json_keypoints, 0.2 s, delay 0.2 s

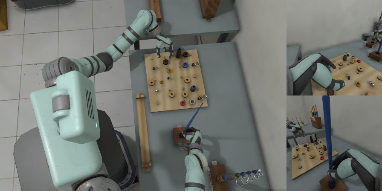R 491 -101 136, -26 63 -73, 96 27 -10, 5, tips 12 30 105, 18 48 106, 3 47 106. L 556 282 124, -28 -61 -74, -91 41 1, 26, tips 13 -13 104, 13 -66 106, 5 -37 62. Base. Camera 225 -274 1305, 12 32 -94, 93 -37 0
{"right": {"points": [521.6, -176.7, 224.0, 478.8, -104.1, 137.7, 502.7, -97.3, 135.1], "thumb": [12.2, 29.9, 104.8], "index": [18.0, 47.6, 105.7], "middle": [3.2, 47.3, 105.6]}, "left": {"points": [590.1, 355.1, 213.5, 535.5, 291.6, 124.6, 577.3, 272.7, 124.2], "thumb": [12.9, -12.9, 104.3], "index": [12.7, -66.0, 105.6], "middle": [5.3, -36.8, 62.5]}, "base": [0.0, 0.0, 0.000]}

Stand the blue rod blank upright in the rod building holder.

{"right": {"points": [520.7, -177.2, 217.4, 475.7, -105.2, 131.3, 503.8, -97.3, 128.3], "thumb": [12.2, 27.0, 105.2], "index": [18.0, 50.3, 106.0], "middle": [3.2, 50.2, 105.5]}, "left": {"points": [590.1, 355.4, 213.4, 535.4, 291.7, 124.6, 577.5, 272.8, 124.2], "thumb": [13.0, -12.7, 104.3], "index": [13.3, -66.4, 104.9], "middle": [5.3, -37.1, 62.2]}}
